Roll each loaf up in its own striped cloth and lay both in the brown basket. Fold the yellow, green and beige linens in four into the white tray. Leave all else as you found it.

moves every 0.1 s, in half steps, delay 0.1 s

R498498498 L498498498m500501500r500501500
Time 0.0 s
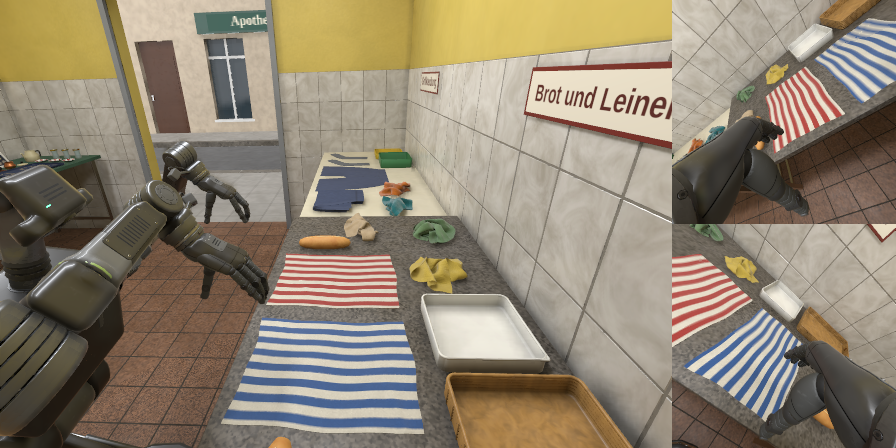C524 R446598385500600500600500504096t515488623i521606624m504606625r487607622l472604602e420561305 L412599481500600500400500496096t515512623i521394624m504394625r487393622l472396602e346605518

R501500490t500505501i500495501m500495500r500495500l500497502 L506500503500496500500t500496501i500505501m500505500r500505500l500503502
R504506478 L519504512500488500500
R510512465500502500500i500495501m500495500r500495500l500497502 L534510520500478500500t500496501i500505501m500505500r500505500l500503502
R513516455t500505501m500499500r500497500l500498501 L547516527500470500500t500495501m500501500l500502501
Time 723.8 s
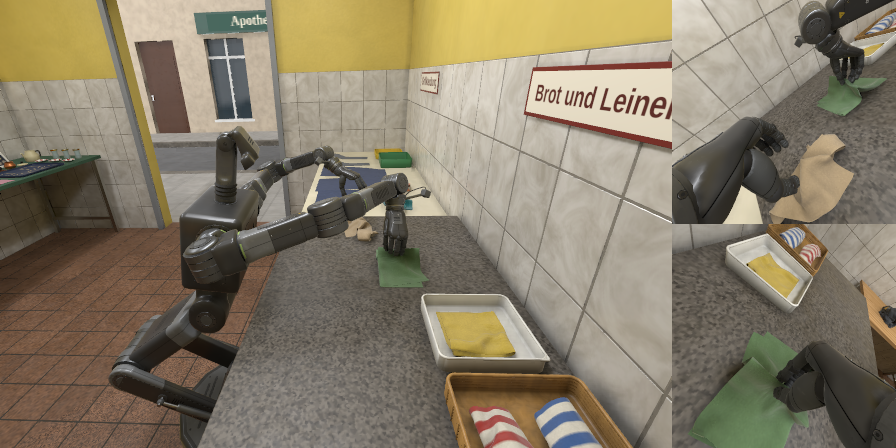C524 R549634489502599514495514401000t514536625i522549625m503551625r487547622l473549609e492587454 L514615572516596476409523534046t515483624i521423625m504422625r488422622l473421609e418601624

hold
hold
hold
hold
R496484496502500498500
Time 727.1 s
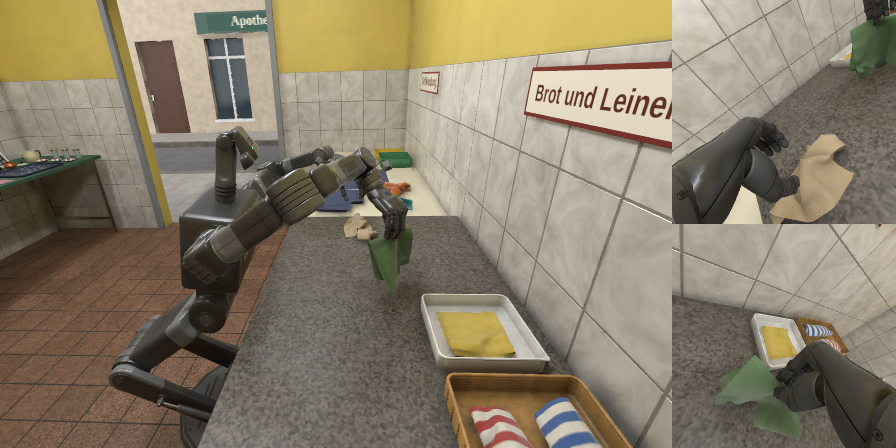C524 R538603457506600496573493433000t514536625i522549625m503551626r487547622l473549609e476557407 L514615572516596476409524534046t515483624i521423625m504422625r488422622l473421609e418601624

R492498461498480498500
R492498459498478496500
R491500457498478496500
R491500455498478496500
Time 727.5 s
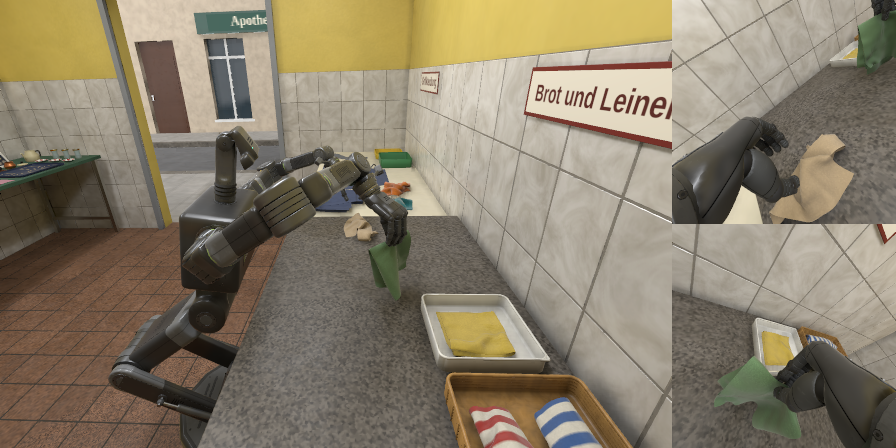C524 R537604449509599495583490445000t514536625i522549625m503552626r487547622l473549609e472559396 L514615572516596476409524534046t515483624i521423625m504422625r488422622l473421609e418601624

R491500453498478496500
R491500451498480496500
R494500449498480496500
R494502447498478496500
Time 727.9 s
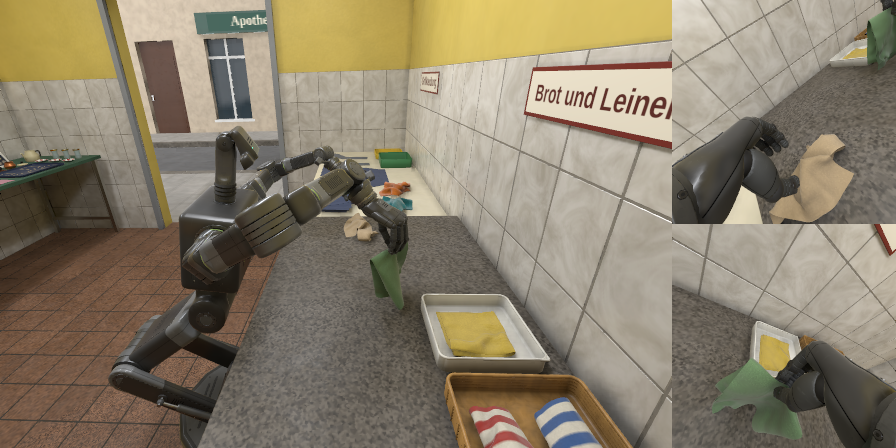C524 R536604439513599496590486459000t514536625i522549625m503552626r487547622l473549609e466563383 L514615572516596476409524534046t515483624i521423625m504422625r488422622l473421609e418601624

R494502447498478496500
R494502443498478496500
R494502443498478496500
R494504443498480496500
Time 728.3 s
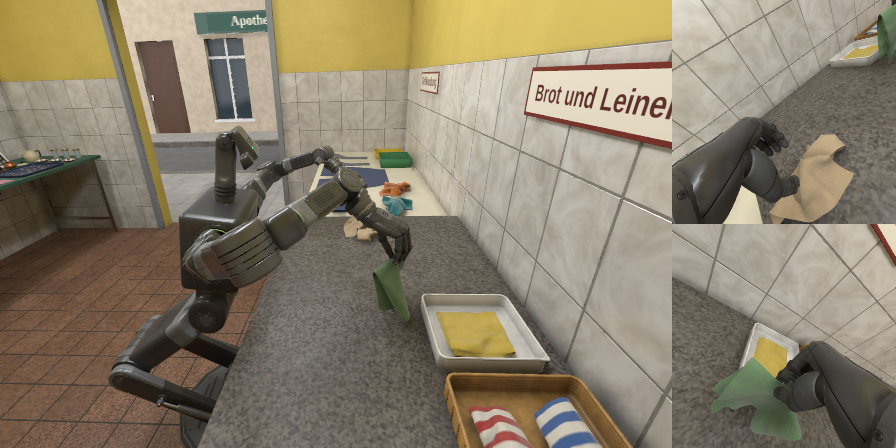C524 R535605427517599497595483474000t514536625i522549625m503552626r487547622l473549609e458571371 L514615572516596476409524534046t515483624i521423625m504422625r488422622l473421609e418601624

R494504441498480496500
R494504445500480496500
R495504451500482496500
R496504461498486496500
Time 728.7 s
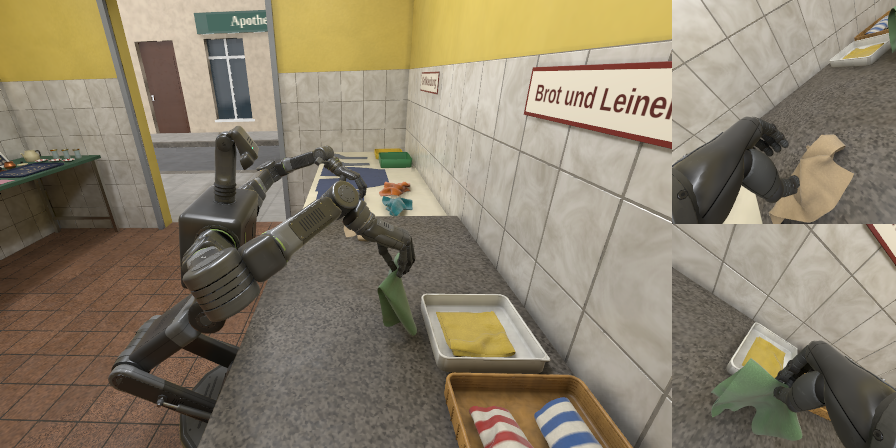C524 R535606416520598499597480488000t514537625i522549625m503552626r487547622l473549609e449580361 L514615572516596476409523534046t515483624i521423625m504422625r488422622l473421609e418601624

R497502472498490498500
R498498486
hold
hold
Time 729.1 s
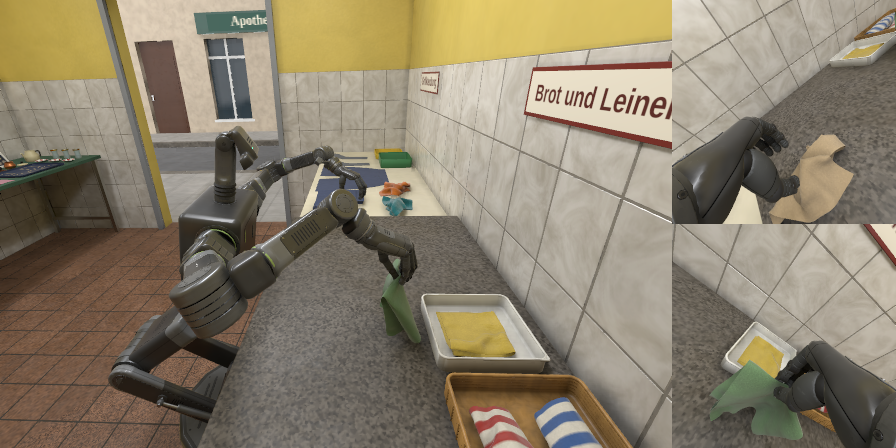C524 R535607412521598499598479493000t514537625i522549625m503552626r487547622l473549609e446582359 L514615572516596476409523534046t515483624i521423625m504422625r488422622l473421609e418601624

R498498500
hold
hold
hold
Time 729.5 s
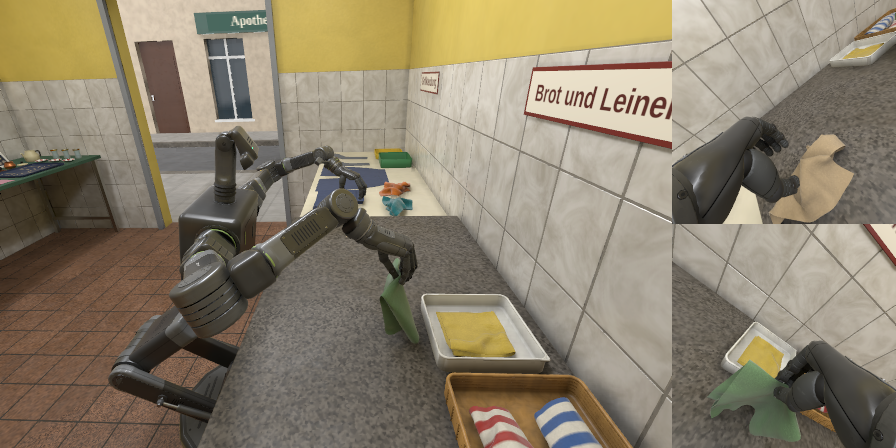C524 R535607412521598499598479493000t514537625i522549625m503552626r487547622l473549609e446582359 L514615572516596476409523534046t515483624i521423625m504422625r488422622l473421609e418601624

hold
hold
hold
hold
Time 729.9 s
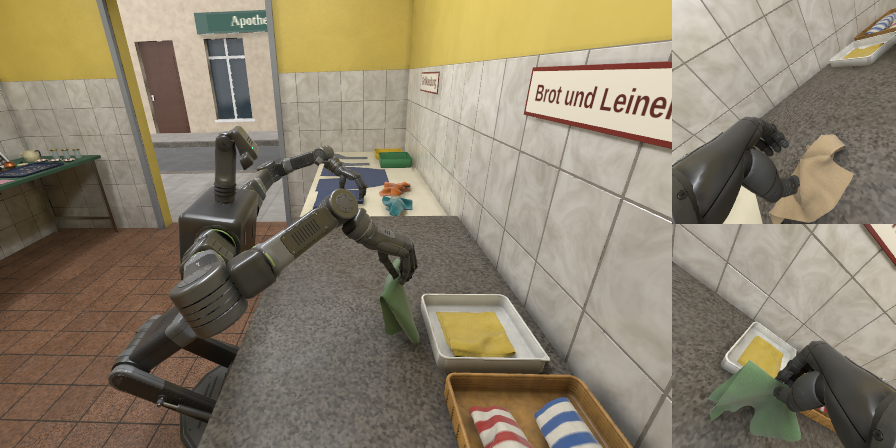C524 R535607412521598499598479493000t514537625i522549625m503552626r487547622l473549609e446582359 L514615572516596476409523534046t515483624i521423625m504422625r488422622l473421609e418601624

hold
hold
R508504497
R519510494
R531516493500498500500
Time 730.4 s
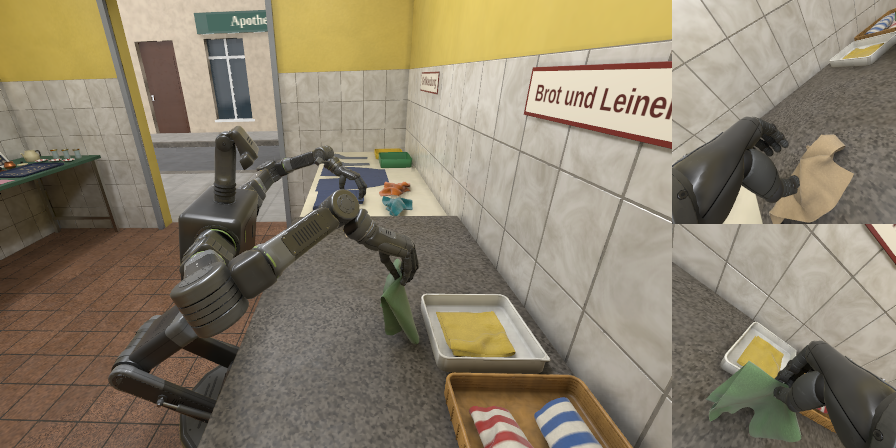C524 R537608412521598499598479493000t514537625i522549625m503552626r487547622l473549609e447582360 L514615572516596476409523534046t515483624i521423625m504422625r488422622l473421609e418601624

R537520492
R539522492500498500500
R539522492e519498510
R541522492500498498500e521496512
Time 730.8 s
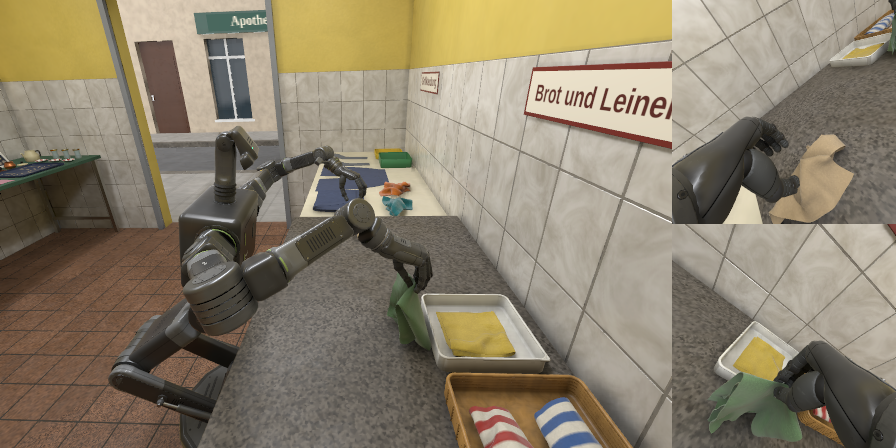C524 R545613410520598499598480494000t514537625i522549625m503552626r487547622l473549609e451583362 L514615572516596476409523534046t515483624i521423625m504422625r488422622l473421609e418601624

R541522494500498498500
R539524496500498500500
R537526496500498502500
R539526496
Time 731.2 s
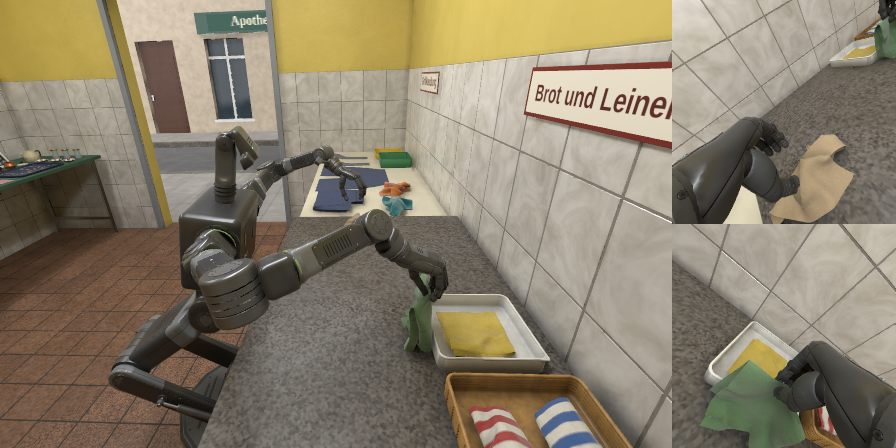C524 R554618409519598499598481496000t514537625i522549625m503552626r487547622l473549609e457583364 L514615572516596476409523534046t515483624i521423625m504422625r488422622l473421609e418601624

R539526496500500502500
R539526496500498502500
R541524496500498502500
R541520496
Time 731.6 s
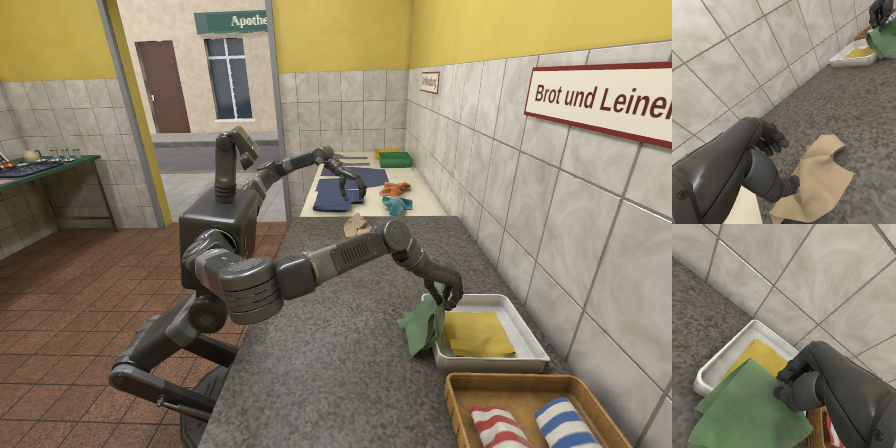C524 R563625409517598499598483497000t514537625i522549625m503552626r487547622l473549609e463584368 L514615572516596476409523534046t515483624i521423625m504422625r488422622l473421609e418601624

R542516499
R544514499
R544514499
R544512499e533502530
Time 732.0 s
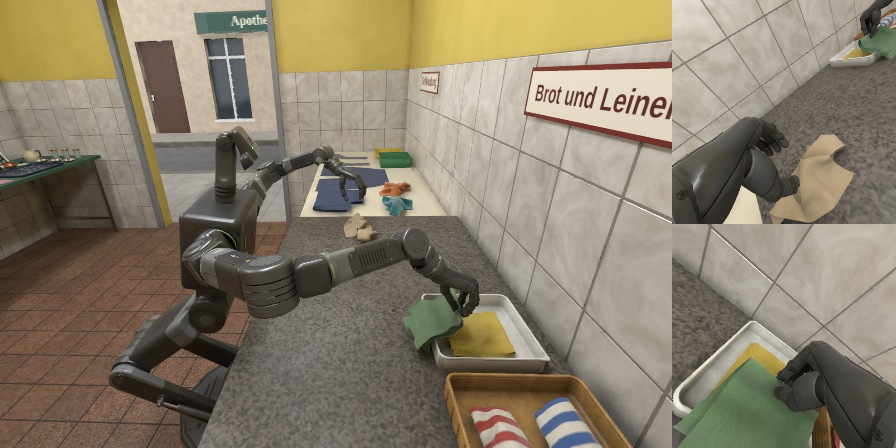C524 R573628409517599499598483497000t514537625i522549625m503552626r487547622l473549609e470585374 L514615572516596476409523534046t515483624i521423625m504422625r488422622l473421609e418601624

R544508499e531502532
R546508499e533508534
R546508499e532510536
R542506499500500498500
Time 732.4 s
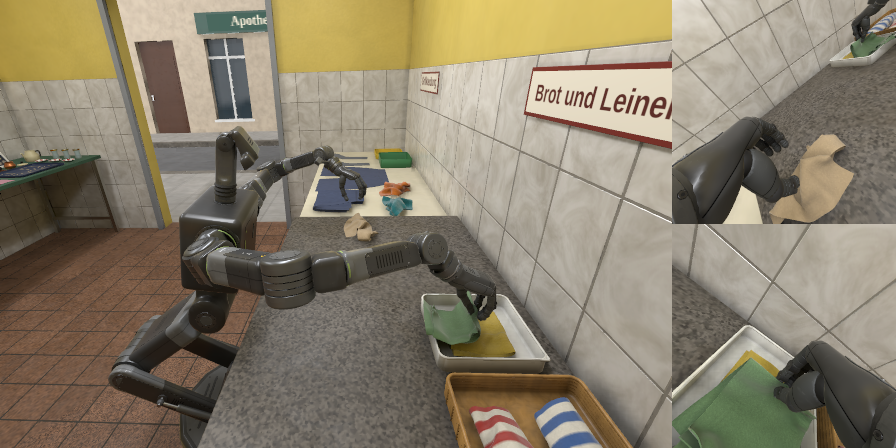C524 R583631409517599499598483497000t514537625i522549625m503552626r487547622l473549609e477587381 L514615572516596476409523534046t515483624i521423625m504422625r488422622l473421609e418601624

R536502498500500496500
R528500499
R520498498
hold
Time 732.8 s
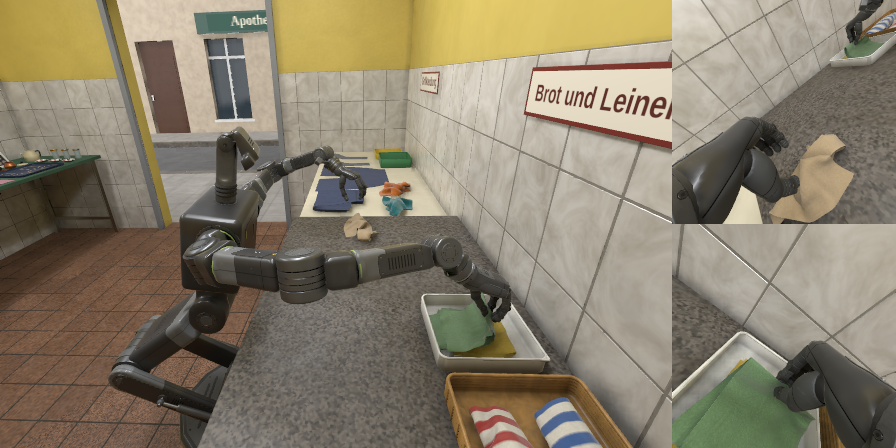C524 R590631409519598500598481497000t514537625i522549625m503552626r487547622l473549609e482589387 L514615572516596476409523534046t515483624i521423625m504422625r488422622l473421609e418601624

hold
R498498500
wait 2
R502498498
R508496499
